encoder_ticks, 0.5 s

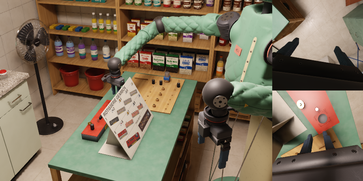R joints 63 66 -80 102 -104 78 5, 719 -462 125, 0 0 -100, 53 -85 0, 32. L joints 116 76 -105 102 98 -98 26, 694 581 487, 0 0 -100, 0 100 0, 110. Torso joints 888. Base. Camera 1138 1199 1135, -27 -82 -50, -94 33 -3
2769,2802,1136,3213,864,2933,2104,32,3365,2916,854,3208,3161,929,2339,110,888,0,0,2048

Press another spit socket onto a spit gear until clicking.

2720,2946,1137,3304,873,2879,2026,32,3364,2914,854,3207,3161,930,2338,110,888,0,0,2048
